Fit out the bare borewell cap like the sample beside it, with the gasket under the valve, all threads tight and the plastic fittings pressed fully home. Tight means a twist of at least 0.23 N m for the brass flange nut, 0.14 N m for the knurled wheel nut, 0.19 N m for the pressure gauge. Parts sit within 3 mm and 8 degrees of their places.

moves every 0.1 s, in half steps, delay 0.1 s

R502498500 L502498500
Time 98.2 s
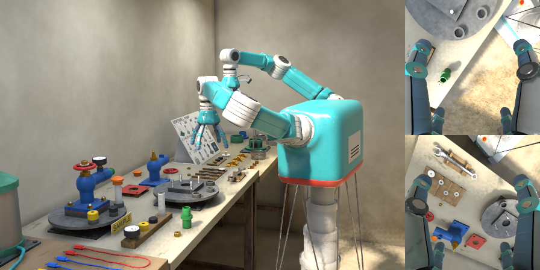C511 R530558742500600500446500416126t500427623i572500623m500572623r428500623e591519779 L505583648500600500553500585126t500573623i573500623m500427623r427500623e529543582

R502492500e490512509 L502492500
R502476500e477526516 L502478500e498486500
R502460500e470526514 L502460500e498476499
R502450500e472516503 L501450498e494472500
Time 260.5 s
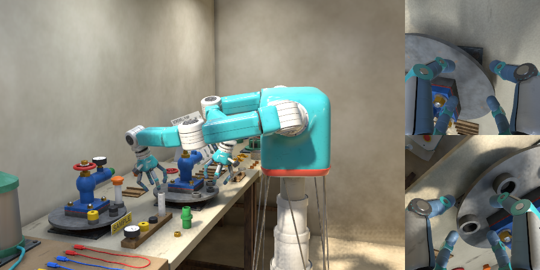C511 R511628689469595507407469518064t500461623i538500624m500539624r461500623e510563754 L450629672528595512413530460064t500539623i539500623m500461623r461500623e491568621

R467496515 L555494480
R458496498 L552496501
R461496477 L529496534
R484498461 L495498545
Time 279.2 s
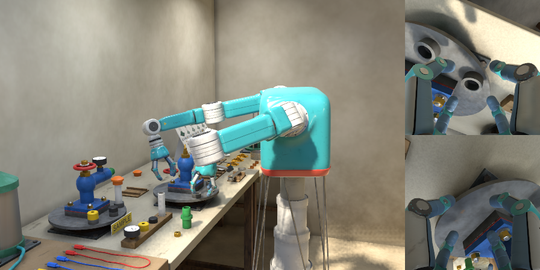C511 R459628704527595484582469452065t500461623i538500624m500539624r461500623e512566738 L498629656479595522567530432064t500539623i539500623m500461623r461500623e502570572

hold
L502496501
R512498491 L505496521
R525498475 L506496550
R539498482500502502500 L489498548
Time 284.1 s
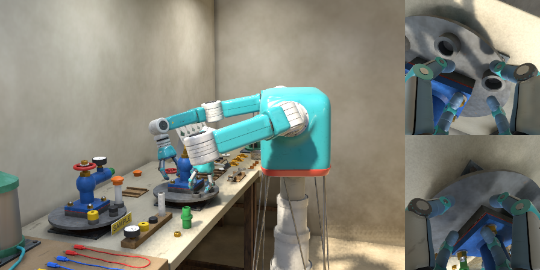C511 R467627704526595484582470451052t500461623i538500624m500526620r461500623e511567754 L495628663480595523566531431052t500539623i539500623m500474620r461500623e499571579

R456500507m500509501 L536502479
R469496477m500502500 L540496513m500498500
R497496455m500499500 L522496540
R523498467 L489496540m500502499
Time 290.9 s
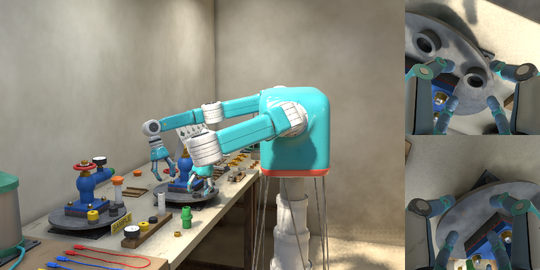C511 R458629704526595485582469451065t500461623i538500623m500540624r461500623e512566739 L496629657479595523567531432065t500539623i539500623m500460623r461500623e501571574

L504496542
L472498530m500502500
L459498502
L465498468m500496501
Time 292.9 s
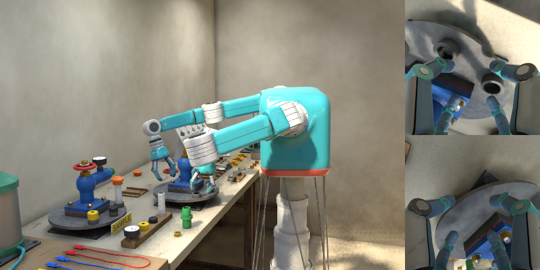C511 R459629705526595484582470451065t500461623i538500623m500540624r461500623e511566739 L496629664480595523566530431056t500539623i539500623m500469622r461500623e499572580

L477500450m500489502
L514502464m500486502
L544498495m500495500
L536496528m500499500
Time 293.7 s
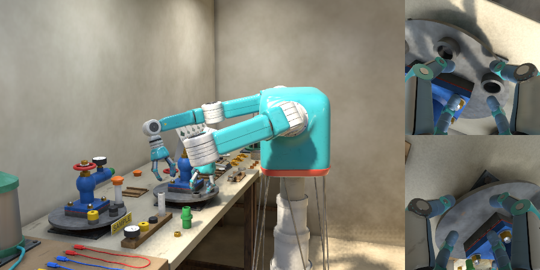C511 R459629705526595484582470451065t500461623i538500623m500540624r461500623e511566739 L496629664480595523566530431056t500539623i539500623m500469622r461500623e499572580

L478500446m500489502
L507504455m500486502
L538500478m500494501
L531494492m500499500
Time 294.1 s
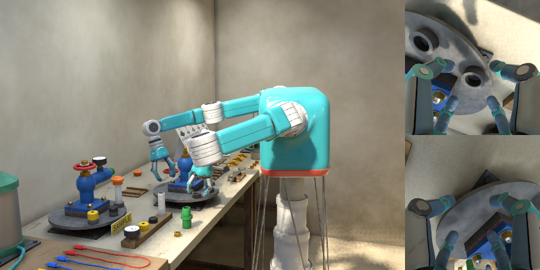C511 R458629704526595485582469451065t500461623i538500623m500540624r461500623e511566739 L495630656479595523566531432065t500539623i539500623m500460623r461500623e502570573

Lm500502500
hold
hold
hold
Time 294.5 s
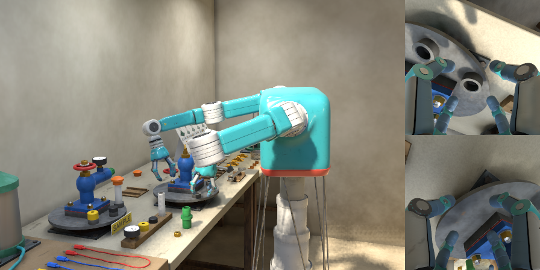C511 R458629705526595485582469451065t500461623i538500623m500540624r461500623e511566739 L498629655479595522567530432064t500539623i539500623m500461623r461500623e502571572

R505474513 L496478484500496500500t500502500i502500500m500498500r498500500
R512452530 L485462467501490498500t500505500i505500500m500495500r495500500
R523444550501500504500 L477462456504472493500
R535448559501500506500 L470472454507452488500
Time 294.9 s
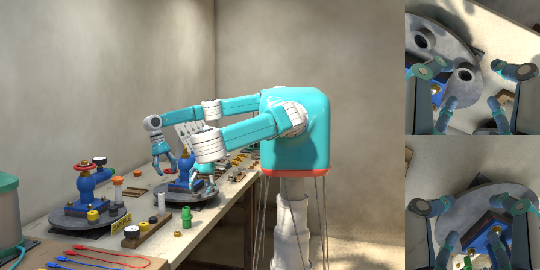C511 R460623709526595485582470451065t500461623i538500623m500540624r461500623e510564747 L495625651479595522571530436069t500541623i541500623m500459623r459500623e504567569

R544448569504500507500e521484625 L465478449510438483500
R553446581505500511500e532482628 L459480442513422478500
R560446590505500513500e544474627 L456482439513410478500
R563446595506500515500e555466620 L458486440513404478500
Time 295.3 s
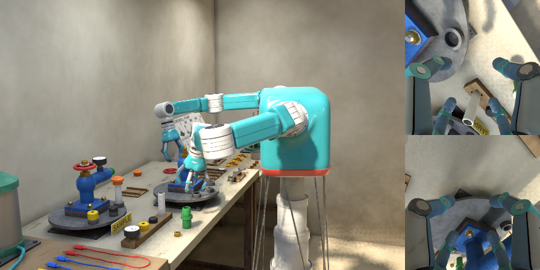C511 R469612725518598488584478450065t500461623i538500623m500540624r461500623e514560775 L487620639482596520596522483074t500543623i543500623m500456623r457500623e510562559

R566448597508500515500 L459488442513402476500
R566448597508500516500 L460490446513400476500
R564448597508498516500 L460490448511400479500
R564450597508498515500 L463490452510400481500
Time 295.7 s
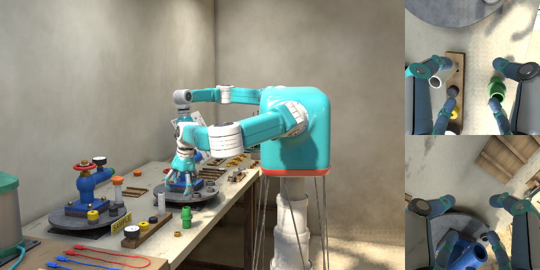C511 R482601747505600493585492448065t500461623i538500623m500540624r461500623e528552799 L478618627485598516584503554074t500543623i543500623m500456623r457500623e516560553

R564448597508500515500 L466490453508400482500
R564448597508500515500 L466490453508400482500
R564450597506500515500 L466490453508400482500
R563450595505500513500 L466490453506398484500
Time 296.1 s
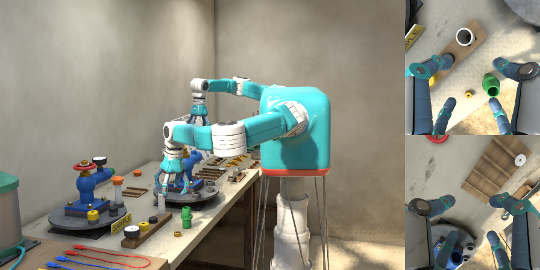C511 R496591768494600499586505449065t500461623i538500623m500540624r461500623e549544816 L470617616489599513524490597074t500543623i543500623m500456623r457500623e518559551

R557452587505500511500 L466492455506398484500
R544462569504500507500 L466492455505400486500
R531474548503500503500 L464492453505398486500
R516488523 L464490453503398487500
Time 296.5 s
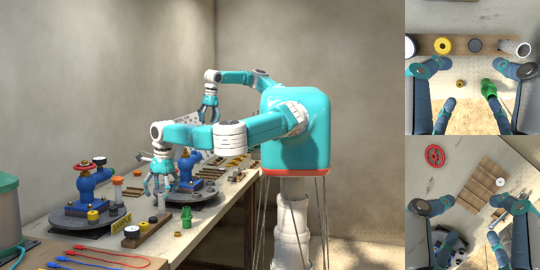C511 R506582785486599501585513449065t500461623i538500623m500540624r461500623e572536824 L462615606492599509450488586074t500543623i543500623m500456623r457500623e518559551

L463490452503398487500
L461492452501398489500
R500496500 L461492450500398490500
L460494448500398490500
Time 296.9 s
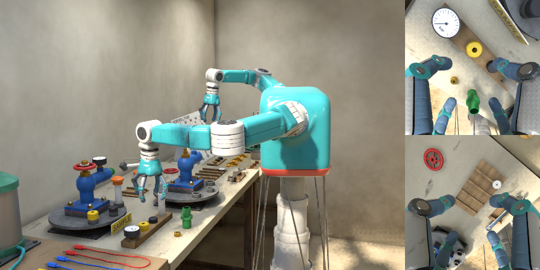C511 R507581787486599502585513449065t500461623i538500623m500540624r461500623e576535824 L454614596495600506404494527074t500543623i543500623m500456623r457500623e517558552

L459500444500398492500
L456508441498402492500
L460520446496406493500
L473542466497414495500
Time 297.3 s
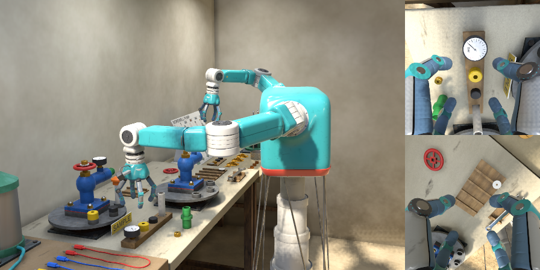C511 R507581787486599502585513449065t500461623i538500623m500540624r461500623e576535824 L444616582499600502415500447074t500543623i543500623m500456623r457500623e512560557

L488558484497430497500
L499560494498454499500
L501546498498476500500
R502498500 L500522500
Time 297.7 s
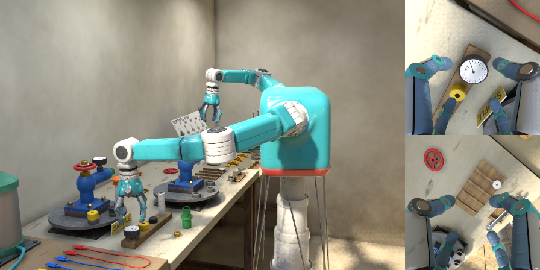C511 R507581787486599502585513449065t500461623i538500623m500540624r461500623e576535824 L442627580500600500440501420074t500543623i543500623m500456623r457500623e511565559

L502504500500498500500
hold
hold
L500522502
L501544504
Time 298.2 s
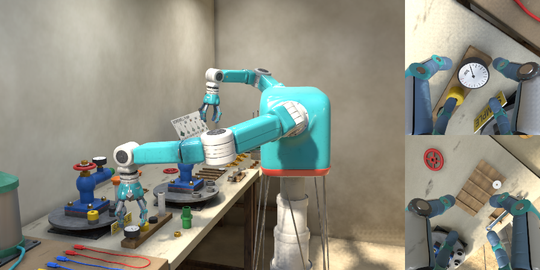C511 R507581787486599502585513449065t500461623i538500623m500540624r461500623e576535824 L442629580500600500442500419074t500543623i543500623m500456623r457500623e511566559

L502544501
L502528500
L502514500
hold
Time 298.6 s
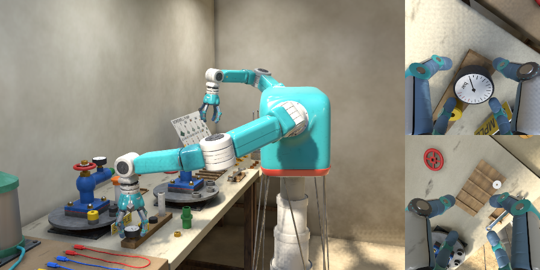C511 R507581787486599502585513449065t500461623i538500623m500540624r461500623e576535824 L442638580500600500441501419074t500543623i543500623m500456623r457500623e510570561

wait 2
Lt500492500i492500500m500508500r508500500
Lt500488500i488500500m500512500r512500500
Lt500488500i488500500m500512500r512500500
Lt500488500i488500500m500512500r512500500
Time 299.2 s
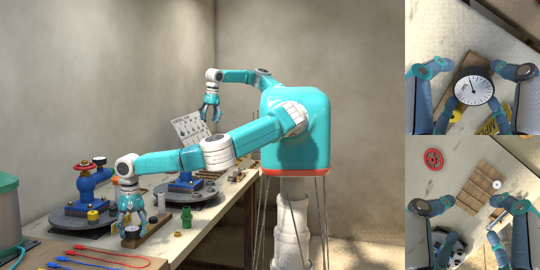C511 R507581787486599502585513449065t500461623i538500623m500540624r461500623e576535824 L442638580500600500441500419063t500537623i539500623m500461623r461500623e510571561

Lt500498499i496500499m500504499r504500499
Lt500492497i487500496m500513496r513500496
Lt500483493i477500490m500525489r525500489
Lt500478491i471500486m500531485r531500485
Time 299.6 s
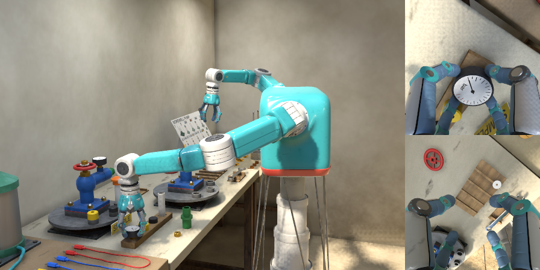C511 R507581787486599502585513449065t500461623i538500623m500540624r461500623e576535824 L442638580500600500441500419048t500531623i530500623m500469623r469500623e510571561

L502492501t500479491
L502486501m500529486
L502478500
L502470500
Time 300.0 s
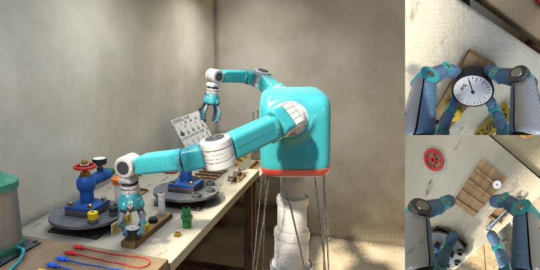C511 R507581787486599502585513449065t500461623i538500623m500540624r461500623e576535824 L442638580500600500441500419045t500529622i529500622m500471622r470500622e510570561

L500472500
L500484500
hold
hold
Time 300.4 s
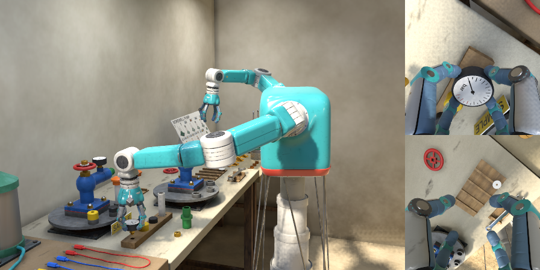C511 R507581787486599502585513449065t500461623i538500623m500540624r461500623e576535824 L442633580500600500441500419045t500529622i529500622m500471622r470500622e510568560

L510476522
L520456548e504472491
L530440577e497470497
L539436599
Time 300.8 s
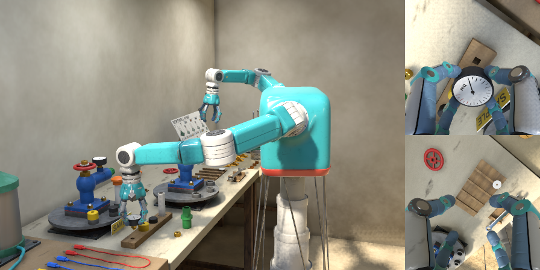C511 R507581787486599502585513449065t500461623i538500623m500540624r461500623e576535824 L444629585500600500441500419045t500529622i529500622m500471622r470500622e511566559

L542434611
L543436613
L543436615
L543438615
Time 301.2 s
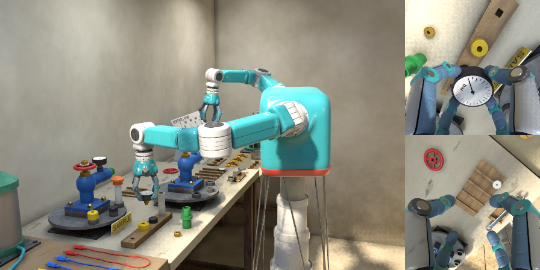C511 R507581787486599502585513449065t500461623i538500623m500540624r461500623e576535824 L452616608500600500441500419045t500529622i529500622m500471622r470500622e508561562

L543438613
L543438613
L545438612
L545438614
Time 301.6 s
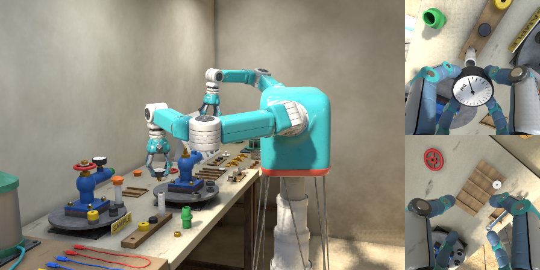C511 R507581787486599502585513449065t500461623i538500623m500540624r461500623e576535824 L461603633500600500442500419045t500529622i529500622m500471622r470500622e500558573

L544438617e465464583
L543438615e470446586
L545438612e478448592
L545438612e487440594
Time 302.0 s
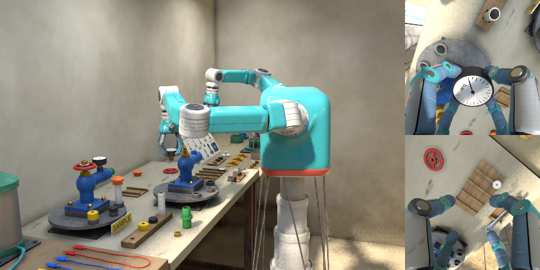C511 R507581787486599502585513449065t500461623i538500623m500540624r461500623e576535824 L470590658500600500442500419045t500529622i529500622m500471622r470500622e493550590

L545440612e494440600
L543438615
L546442616e513448608
L545448614e523446608
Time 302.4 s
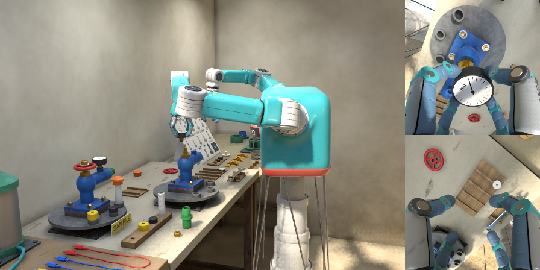C511 R507581787486599502585513449065t500461623i538500623m500540624r461500623e576535824 L479578682500600500442500419045t500529622i529500622m500471622r470500622e491538613

L541470607e527466600
L538500594
L523546558
L508580525
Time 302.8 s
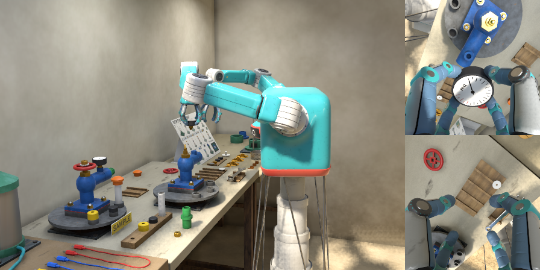C511 R507581787486599502585513449065t500461623i538500623m500540624r461500623e575535824 L487572706500600500442500419045t500529622i529500622m500471622r470500622e496530635

L501586504i473501487m499529486r529501486
L502568500i473501487m499529486r529501486
L504536499i473501487m499529486r529501486
Li473501487m499529486r529501486
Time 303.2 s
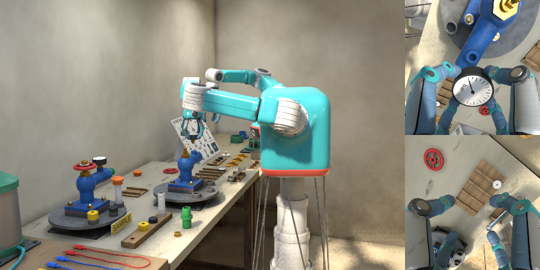C511 R507581787486599502585513449065t500461623i538500623m500540624r461500623e576535824 L488589709500600501442501419045t500529622i529500622m500471622r470500622e495539637

Li473501487m499529486r529501486
Li473501487m499529486r529501486
L501498498i473501487m499529486r529501486
L502502485i473502487m499529486r529502486
